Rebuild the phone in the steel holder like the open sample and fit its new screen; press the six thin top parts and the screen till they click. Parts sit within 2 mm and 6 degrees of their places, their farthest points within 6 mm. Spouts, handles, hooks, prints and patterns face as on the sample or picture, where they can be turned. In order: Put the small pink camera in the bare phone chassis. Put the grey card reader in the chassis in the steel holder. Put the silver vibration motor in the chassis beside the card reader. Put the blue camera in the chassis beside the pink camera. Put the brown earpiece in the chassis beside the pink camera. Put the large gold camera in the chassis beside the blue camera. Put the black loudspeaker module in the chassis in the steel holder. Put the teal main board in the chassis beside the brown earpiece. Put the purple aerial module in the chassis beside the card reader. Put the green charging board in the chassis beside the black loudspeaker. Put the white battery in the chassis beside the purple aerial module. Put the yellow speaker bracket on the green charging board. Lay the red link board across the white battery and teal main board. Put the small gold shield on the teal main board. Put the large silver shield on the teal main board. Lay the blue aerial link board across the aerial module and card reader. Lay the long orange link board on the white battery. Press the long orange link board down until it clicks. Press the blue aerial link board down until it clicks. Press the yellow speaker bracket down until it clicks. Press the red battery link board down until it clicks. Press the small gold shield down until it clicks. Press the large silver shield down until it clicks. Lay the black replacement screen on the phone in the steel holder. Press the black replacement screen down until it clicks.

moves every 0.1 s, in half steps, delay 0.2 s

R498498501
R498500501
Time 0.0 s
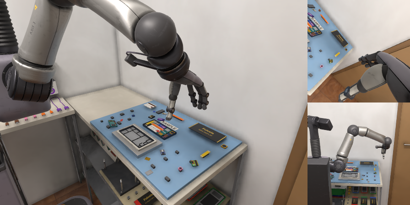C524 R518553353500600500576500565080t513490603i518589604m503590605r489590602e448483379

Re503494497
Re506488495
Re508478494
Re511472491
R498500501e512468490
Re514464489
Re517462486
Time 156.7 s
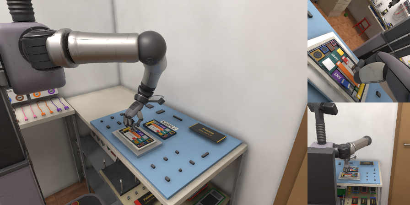C524 R478609425500600500424500435000t525545571i514547606m505537567r491534564e498521386

R498504501t498498499i501496499r500500496
R498514501m500500499r500501496
R497522500
R497524500
R497522500
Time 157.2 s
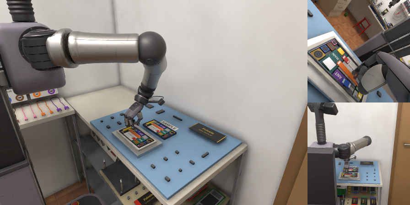C524 R478611425500600500424500435000t518538568i515541605m505536563r492534556e498521386

R498518501
R498518501
hold
R503516503
Ri499502501
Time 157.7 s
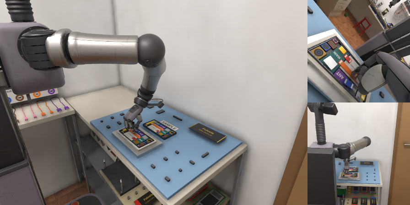C524 R477613425500600499424499435000t518537567i515539604m505536562r492534555e498523387

Ri499503501
hold
Ri499503501
R503512503
R504506505i499504501
R505498509502498499500
R507490512502496499500i499504501
R512486521500492500500
R516484526500490500500i499502501
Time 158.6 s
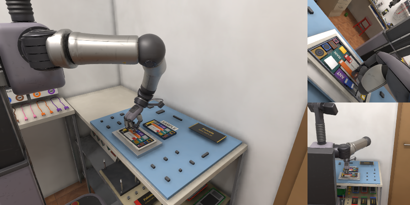C524 R478613425500600499424500435000t518537567i514540604m505536562r492534555e498523387

R514490523500490500500i500501500
R510498515i500499500
R505506509500496500500i500499500
R501508504i500499500
R498508501
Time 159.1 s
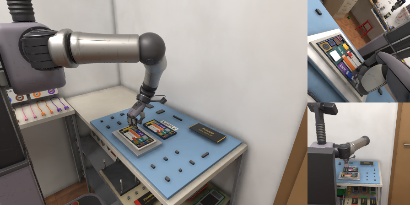C524 R481611429500600500428500431000t518537567i514541605m505536562r492534555e497522391

hold
hold
hold
R498500501500504500500
R498500501500510500500i500501500
R498500501500514500500
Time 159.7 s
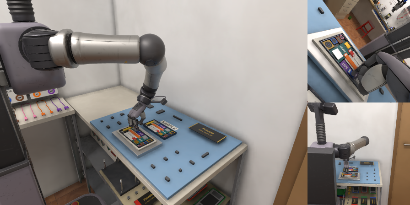C524 R481612430500600500428500430000t518537567i515540604m505536562r492534555e497523392

R498500501500516500500
R498500501500516500500
R498500501500516500500
hold
R497498500
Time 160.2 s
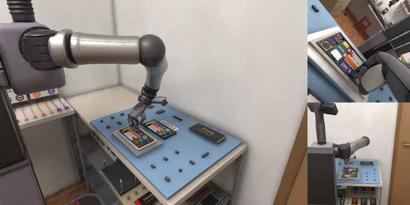C524 R481613430500600500423500437000t518537567i515539604m505536562r492534555e497523390

R497496500
R497492500
R493486501i500502501
R488484502i500501501
R487486503
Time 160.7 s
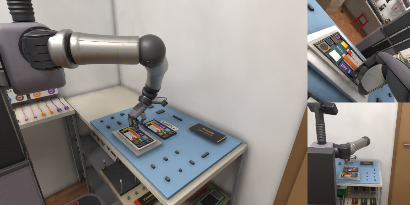C524 R481612430500600500420500440000t518537567i515538604m505536562r492534555e498523389

R488490502
hold
R496498501
hold
hold
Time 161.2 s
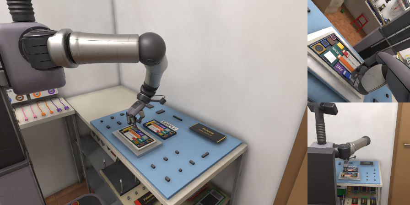C524 R479610430500600500420500440000t518537567i515540604m505536562r492534555e498522389

R498500501500496500500
R500500500500492500500
R504502499500484500500
R509504498500478500500
R507506499500480500500
R506506501500486500500
R501508502
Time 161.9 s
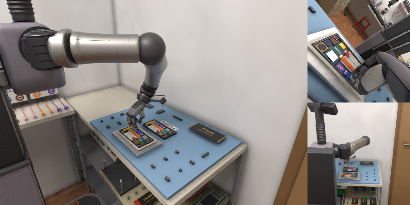C524 R480611430499600500424499435000t518537567i515540604m505536562r492534555e498522390

R500508500
R498508501
hold
hold
Ri500499500
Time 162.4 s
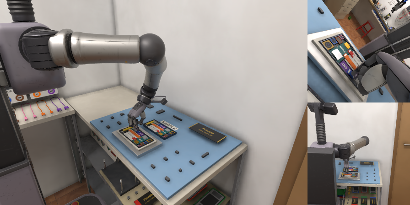C524 R481612430499600500428499430000t518537567i515540604m505536562r492534555e497523392

R497502500500504497500
R497502500499510498500
R498500501500514500500i499502500
R498500501500518500500
R498500501500518500500
R498500501500516500500
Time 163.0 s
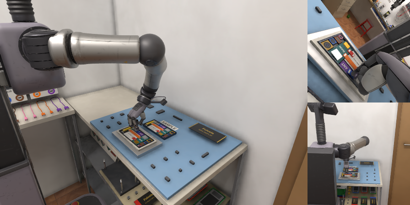C524 R481613430500600500426500433000t518537567i515538604m505536562r492534555e497523391

hold
R498498501500506500500i499503501
R498496501
R497492500
R493488501i499503501
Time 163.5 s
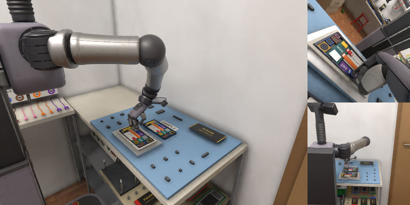C524 R481613430500600500420500440000t518537567i515538604m505536562r492534555e498523389

R488484502i500501500
R488486502
R488490502i500499500
Ri500499500
hold
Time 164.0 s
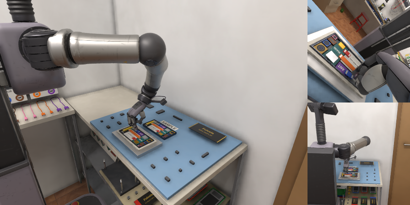C524 R480611430500600500419500441000t518537567i514541605m505536562r492534555e498522389

R496498501
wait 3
R500500500500496500500
R503500500500492500500
R506502501500484500500
R507504499500478500500
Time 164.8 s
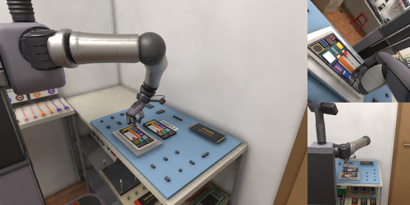C524 R479610430500600500419500441000t518537567i514540605m505536562r492534555e498521389

R506506501500480500500
R503508500500486500500
R500508500
R500508500
R500508500
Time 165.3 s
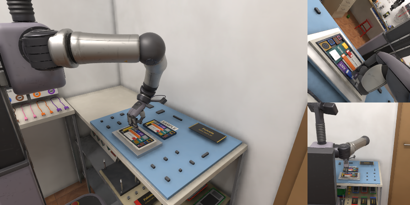C524 R480611430499600500427499432000t518537567i514540605m505536562r492534555e497522391

hold
hold
Ri500501500
R498502501500504497500
R498502501500508497500
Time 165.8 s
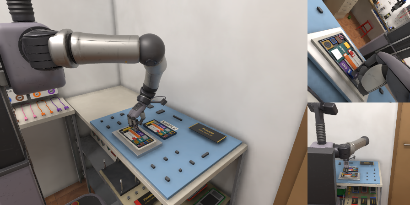C524 R481613430499600500428499431000t518537567i515540604m505536562r492534555e497523392

R498500501500512500500
R498500501500516500500
R498500501500516500500
R498500501500514500500
hold
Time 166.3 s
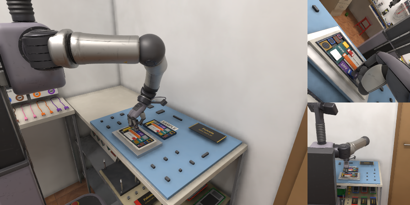C524 R481613430500600500423500436000t518537567i515539604m505536562r492534555e497523391

R498500501500506500500
R498496501i499503501
R498492501
R494488502
R488484502i500501500
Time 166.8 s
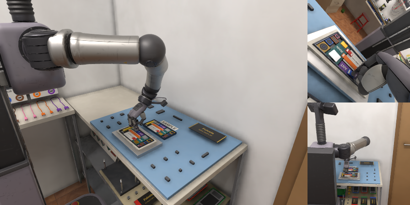C524 R481613430500600500420500440000t518537567i515539604m505536562r492534555e498523390

R486486502
R488490502
hold
R496498501i500501501
hold
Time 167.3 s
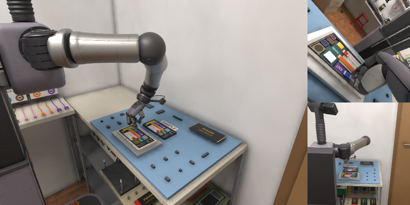C524 R479610430500600500420500440000t518537567i515539604m505536562r492534555e498522389

hold
hold
R498498501
R498498504
R501502507
R502504509
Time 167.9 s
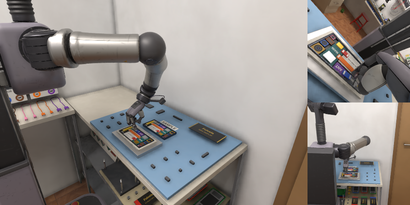C524 R479610430500600500420500441000t518537567i515540604m505536562r492534555e498521389

R501506507
R501506504
R500508503
R498508501
R498508501
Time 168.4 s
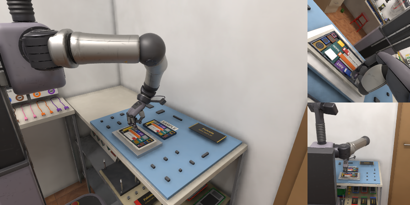C524 R480611431500600500420500441000t518537567i515540604m505536562r492534555e498522390

hold
R498502501500504500500
R498502501500510500500
R498502501500514500500
R498502501500516500500i499501500
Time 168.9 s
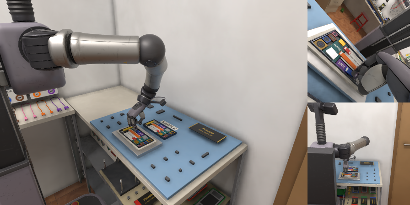C524 R480613431500600500419500441000t518537567i515540604m505536562r492534555e497523391

R498502501500514500500
R500502503500512500500
Ri499503501
hold
Ri499503501
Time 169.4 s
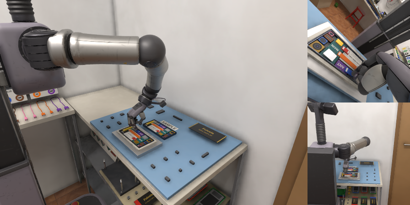C524 R480613431500600500414499449000t518537567i515539604m505536562r492534555e498523389

R498500501500502500500
hold
Ri499503501
hold
hold
R498498501
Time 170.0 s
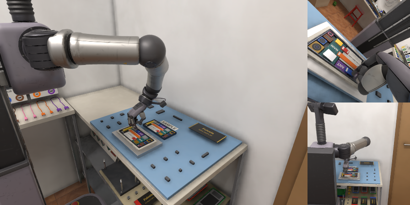C524 R480613431499600500413499451000t518537567i515540604m505536562r492534555e498523389

R497494500
R499490498i499502500
R500488497i500498499
R503490495i500498500
R506494492i500500501
R506500492i500499500
R503504495i500499500
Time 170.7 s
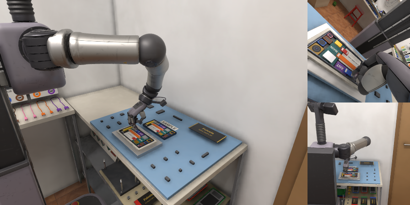C524 R480611431499600500413499451000t518537567i514541604m505536562r492534555e498522388

R500512497
R499518498
R497520500
R497518500
R500518500
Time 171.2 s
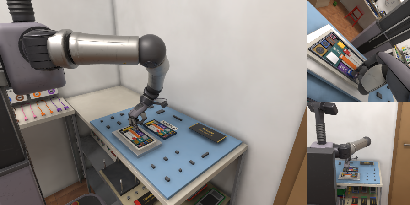C524 R481613430499600500413499451000t518537567i514540605m505536562r492534555e498523387

hold
R503516503i499504501
Ri499505502
Ri499505502
Ri499506502
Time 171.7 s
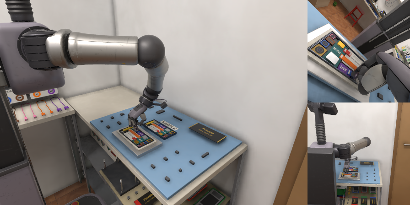C524 R481613429499600499413499451000t518537567i515537604m505536562r492534555e498523388

R503510503
R501498502
R497488503
R491482505
R473480512i499504501
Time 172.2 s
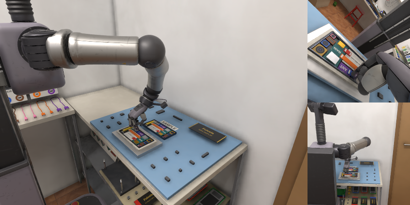C524 R481613430500600500413499451000t518537567i515538604m505536562r492534555e498523387

R451484522i500501500e499498508
R436490530
R430496532
R441498526i500501500
R460500518i500501500
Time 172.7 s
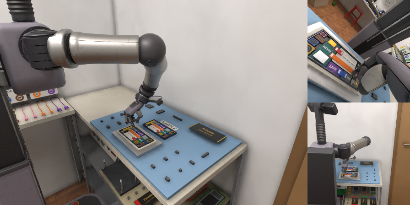C524 R475610433500600500413500451000t518537567i515539604m505536562r492534555e498522389

R478498508i500501500
Ri500501500
Ri500501500
hold
R497500503i500501500
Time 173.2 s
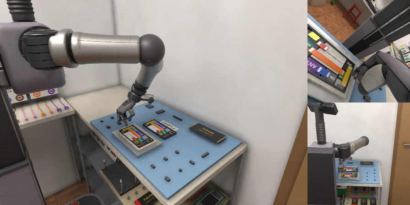C524 R467610436500600500413499451000t518537567i515538604m505536562r492534555e497523392

hold
R498500501
Ri500501500
R503498500
R507502499
R510504500
R509506498
R504508499
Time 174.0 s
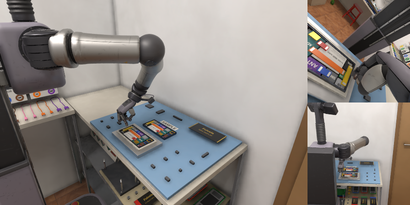C524 R468610436499600500413499451000t518537567i515537604m505536562r492534555e497523392

R502514499
R498520501
R498520501
R498518501
R498516501
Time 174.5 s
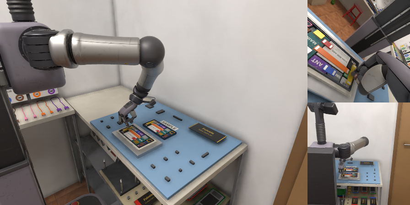C524 R469613436499600500413499451000t518537567i515537603m505536562r492534555e497524393

hold
R501514502i499504501
hold
Ri499505502
Ri498506502
R501506502
R503494503i498506502
R503484497i498507502
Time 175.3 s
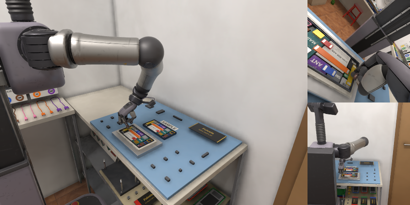C524 R469613435500600500413499451000t518536568i515536603m505536562r492534555e497525393

R505476488i498507502
R513472466i499504501
R529476435i500502501
R541486414i500501500
R544500406i500499500
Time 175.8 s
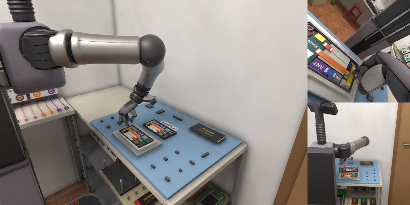C524 R470610434500600500413500451000t518537567i514541605m505536562r492534555e498523390

R536510421i500499500
R523516447
R511518473
R504522489
R500522497
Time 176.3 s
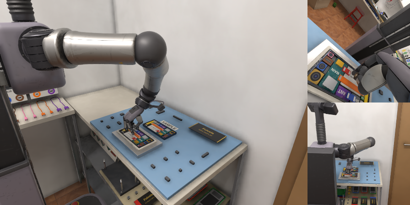C524 R478610417499600500413500451000t518537567i514540605m505536562r492534555e497520375

R498522501
R498518501
hold
Ri500502501
hold
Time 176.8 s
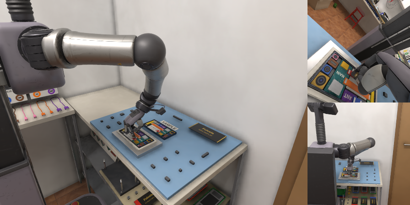C524 R478613416499600500413499451000t518537567i515538604m505536562r492534555e497522375

R504516502
R504516502i499504501
R504514502
R504502502502500499500i499506502
R507490502
R506480498i499506502
R507476489
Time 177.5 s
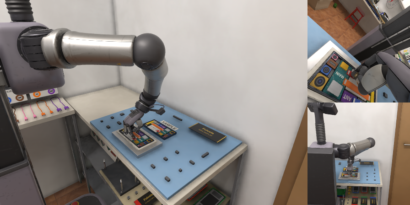C524 R478613416500600500413499451000t518537567i515538603m505536562r492534555e497522375

R508480478i500499500
R513492469i500497499
R513504471
R509512480
R504518489
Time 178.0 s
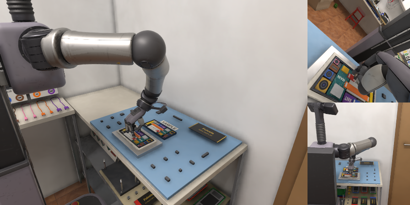C524 R480610413500600500413500451000t518537567i514542605m505536562r492534555e497520371

R500522497
R498522501
R498518501i500501500
R500518503
Ri500502501
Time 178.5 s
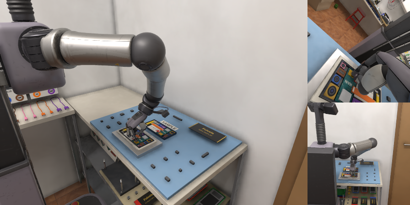C524 R481613410500600500413500451000t518537567i515539604m505536562r492534555e496521370

Ri499504502
Ri499505502
R505516503i499504502
Ri499505502
Ri499504501
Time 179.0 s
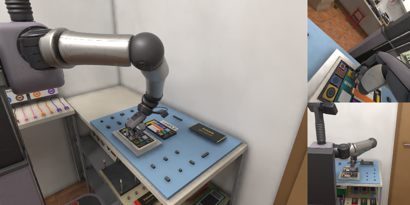C524 R481613410500600500413500451000t518537567i515536603m505536562r492534555e496521370

R503512503i499506502
R503502503i499505502
R504488505
R509480511i499506502
R518476522i499505501
R533482537i500499500
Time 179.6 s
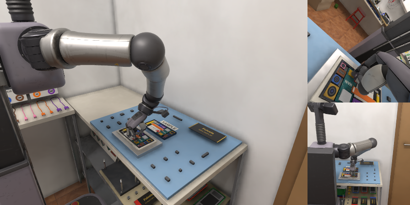C524 R481613410500600500413500451000t518537567i515540604m505536562r492534555e496521370

R542494548
R537504542
R524512529
R511518514
R504522505
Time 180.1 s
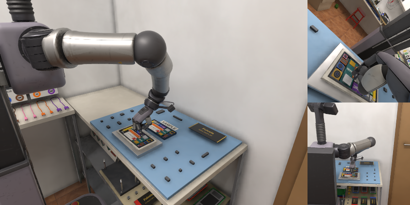C524 R488610417500600500413500451000t518537567i514541605m505536562r492534555e497520375

R501522502
R498520501
hold
hold
hold
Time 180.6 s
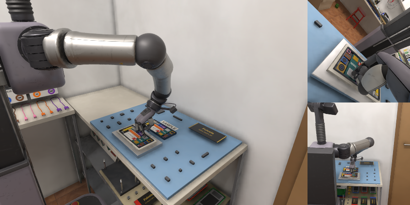C524 R489613418500600500413500451000t518537567i515539604m505536562r492534555e498522378

R504508502
R504500502i499503501
R510494502500494500500i499504501
R515490503500482500500
R531490506500456500500
R549492512502428499500i500499500
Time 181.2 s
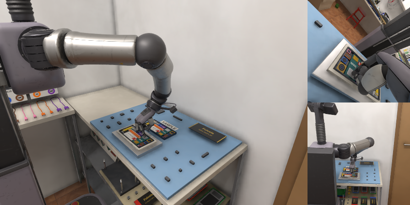C524 R490613418500600500413500450000t518537567i514541605m505536562r492534555e498522378

R568496516502400499500
R583498519500380500500i500498499e498496564
R591498518499370498500i500499500e497494552
R593498519499366498500e496490539
R596498519499364498500i500499500e496480524
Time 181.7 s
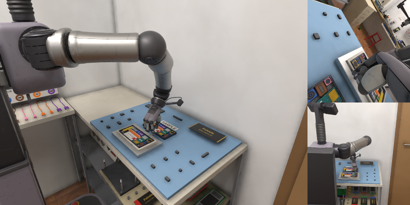C524 R501612420500600501450500413000t518537567i514541605m505536562r492534555e498520388

R595498520500364500500i500499500
R595498520502364499500
R595498520502364499500
R595498520502362499500
R595498520500362497500
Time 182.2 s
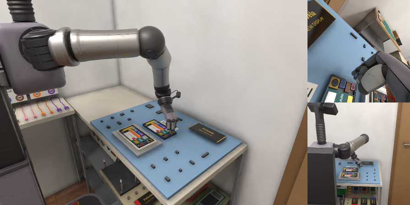C524 R521612424499600500542500409000t518537567i514540605m505536562r492534555e497517392

R593498519502362499500
R593498519502362499500
R592498517502364499500
R589498517502368499500
R577498514502384499500
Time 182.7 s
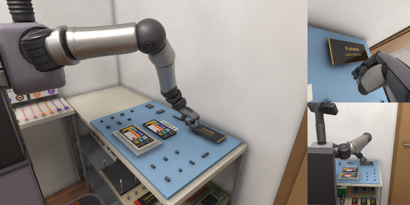C524 R541612428499600500599500484000t518537567i514540604m505536562r492534555e497513384

R563496513502404499500
R542494510502436499500
R524492506502462499500
R508494504
hold
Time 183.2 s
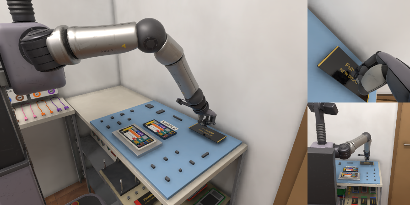C524 R556612431500600499582501557000t518537567i514540604m505536562r492534555e497513389

hold
R498498501
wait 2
Rt500500502i500503501m500500501
Rt499498515i499515503m500501510
Rt497484532i500532503m499511528
Rt496464534i503538501m499535539
